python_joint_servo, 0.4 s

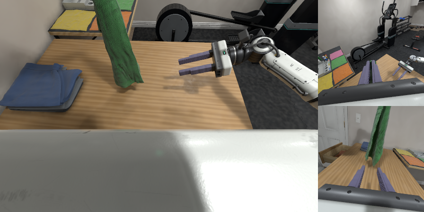R joints 47 51 -54 89 -50 59 -80, 494 -94 966, 6 94 -35, 100 -4 6, 46. L joints 113 50 -61 103 -88 77 26, 522 138 1362, 71 -49 -50, -57 -82 0, 7. Torso joints 375. Base. Head 0 63. Camera 133 0 1324, 45 0 -89, 0 -100 0
right.servo_j([0.819, 0.884, -0.939, 1.559, -0.867, 1.024, -1.402])
right.gripper.move(0.046)
left.servo_j([1.980, 0.874, -1.063, 1.798, -1.539, 1.336, 0.460])
left.gripper.move(0.007)
torso.move(0.375)
base.move(0.000, 0.000, 0.000)
head.move(-0.001, 1.099)

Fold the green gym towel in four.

right.servo_j([0.768, 0.788, -0.940, 1.521, -0.845, 0.985, -1.435])
right.gripper.move(0.043)
left.servo_j([1.963, 0.906, -0.998, 1.730, -1.374, 1.378, 0.262])
left.gripper.move(0.006)
head.move(-0.001, 1.098)
